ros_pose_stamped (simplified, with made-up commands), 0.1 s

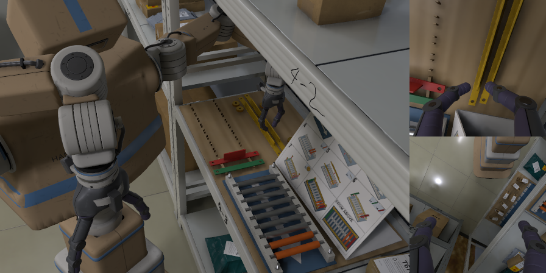R 367 -179 453, 0 0 -100, 0 100 0, 126, tips 0 -74 146, 0 74 147. L 132 656 81, 1 -1 -100, 21 98 -1, 22, tips 0 20 146, 0 -19 147. Base. Camera 783 -410 1046, -52 57 -64, 74 67 0
right_pose: {position: {x: 0.3672, y: -0.1793, z: 0.4531}, orientation: {x: 0.000, y: -1.000, z: 0.001, w: 0.001}}
right_gripper: {position: 0.1261}
right_thumb: {thumb_x: 0.0000, thumb_y: -0.0744, thumb_z: 0.1461}
right_index: {index_x: 0.0000, index_y: 0.0736, index_z: 0.1467}
left_pose: {position: {x: 0.1323, y: 0.6558, z: 0.0814}, orientation: {x: 0.105, y: 0.994, z: -0.006, w: 0.004}}
left_gripper: {position: 0.0220}
left_thumb: {thumb_x: 0.0000, thumb_y: 0.0197, thumb_z: 0.1463}
left_index: {index_x: 0.0000, index_y: -0.0188, index_z: 0.1468}
base: {forward: 0.0000, left: 0.0000, turn_left: 0.000}

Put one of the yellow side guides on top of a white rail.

right_pose: {position: {x: 0.3672, y: -0.1791, z: 0.4533}, orientation: {x: 0.000, y: -1.000, z: 0.001, w: 0.001}}
left_pose: {position: {x: 0.0927, y: 0.6986, z: 0.0806}, orientation: {x: 0.182, y: 0.983, z: -0.001, w: 0.002}}
left_gripper: {position: 0.0216}
left_index: {index_x: 0.0000, index_y: -0.0187, index_z: 0.1468}
